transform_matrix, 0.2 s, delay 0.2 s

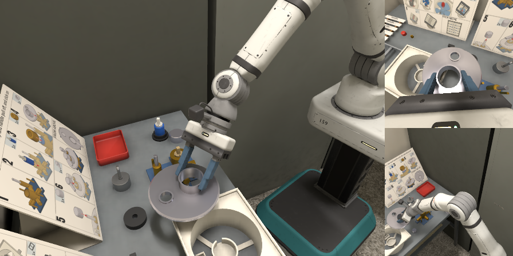R 735 -52 148, 64 16 -75, 25 -97 1, 58. Base. Camera 975 290 633, -46 -63 -63, -80 60 -3
matrix: 0.727 0.246 0.641 0.735 0.189 -0.969 0.158 -0.052 0.660 0.006 -0.751 0.148; gripper: 0.058
base: 0.000 0.000 0.000

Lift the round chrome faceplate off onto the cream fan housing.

matrix: 0.709 0.318 0.629 0.756 0.241 -0.948 0.207 0.002 0.662 0.005 -0.749 0.120; gripper: 0.048
